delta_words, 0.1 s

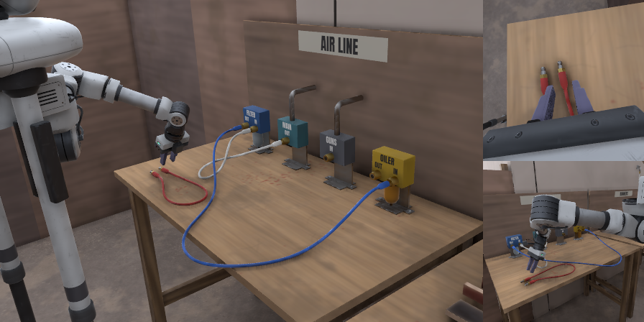R -314 621 1608, -34 86 39, 75 -1 66, 31. Camera 680, -3 37 93, 100 8 0

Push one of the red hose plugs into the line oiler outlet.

R left 7 down 16 away 6 ccw 1
